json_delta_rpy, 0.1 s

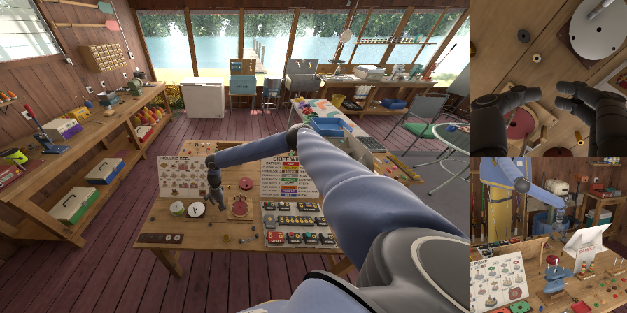R 723 -147 47, 0 0 -100, 96 28 0, 22, tips 0 -23 158, 15 21 160, -15 22 160. Base. Camera 138 -38 936, 72 -28 -63, -37 -93 0

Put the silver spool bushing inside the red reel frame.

{"arm": {"position": {"x": -3.2, "y": 3.5, "z": -2.1}}}
